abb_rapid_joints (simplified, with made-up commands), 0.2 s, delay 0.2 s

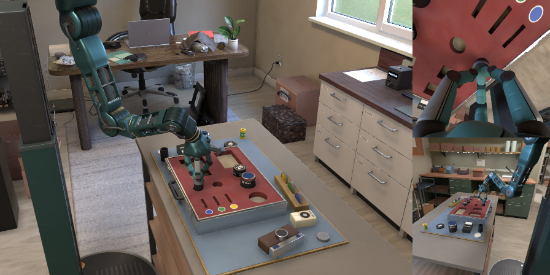R joints 50 11 101 34 -88 126, 379 -258 114, 2 -1 -100, -98 -18 -2, 0, tips 0 -6 151, 5 3 151, -5 3 151. Torso joints 773. Base. Camera 15 -1437 885, 28 85 -45, 95 -32 -1
MoveAbsJ [50.0,10.6,100.8,34.5,-88.0,125.6], v10, fine, tool0;
g_MoveTo 0.0;
Set_thumb [0.0,-5.8,150.7];
Set_index [5.4,3.1,150.7];
Set_middle [-5.3,3.1,150.7];
Set_torso [772.8];
Set_base [0.0,0.0,0.0];

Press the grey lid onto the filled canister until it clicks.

MoveAbsJ [49.9,10.4,100.7,34.1,-88.6,125.9], v30, fine, tool0;
g_MoveTo 22.0;
Set_thumb [0.0,-34.9,152.7];
Set_index [30.4,17.1,152.7];
Set_middle [-30.3,17.1,152.7];
Set_torso [771.7];
